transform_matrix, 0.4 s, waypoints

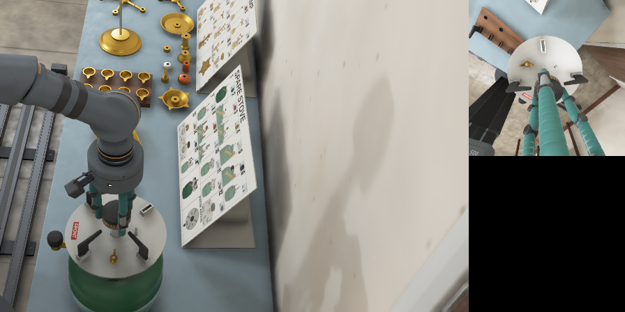R 505 -55 321, 1 0 -100, 99 -14 1, 55. Camera 568 -783 1391, 13 64 -76, 99 -3 15
matrix: 0.138 0.990 0.010 0.505 0.990 -0.138 0.003 -0.055 0.005 0.009 -1.000 0.321; gripper: 0.055

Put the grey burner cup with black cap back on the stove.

matrix: 0.139 0.990 0.011 0.505 0.990 -0.139 0.004 -0.056 0.005 0.010 -1.000 0.313; gripper: 0.046
